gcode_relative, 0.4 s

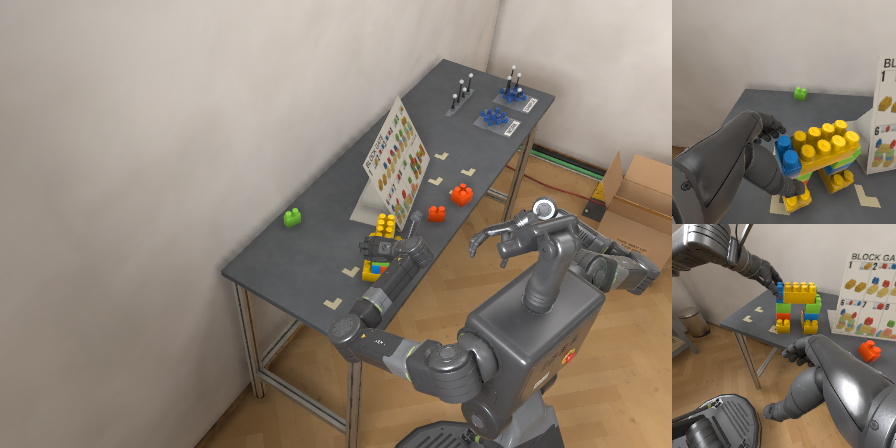R 293 -287 151, -23 52 -82, 91 41 0, 80, tips 15 -1 125, 21 94 126, 4 94 126, -12 95 122, -28 96 107. L 525 -64 163, 40 -46 -80, -78 -63 -3, 80, tips 15 1 125, 21 -94 126, 4 -94 126, -13 -95 121, -27 -92 108. Base. Camera -334 830 1540, 53 -44 -72, -64 -77 0

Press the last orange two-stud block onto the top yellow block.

T1 G91 G1 X0.0 Y0.0 Z0.0 A0.0 B0.0 C0.0 S80.5
T2 G91 G1 X8.2 Y13.5 Z65.3 A0.1 B-0.1 C2.9 S80.3
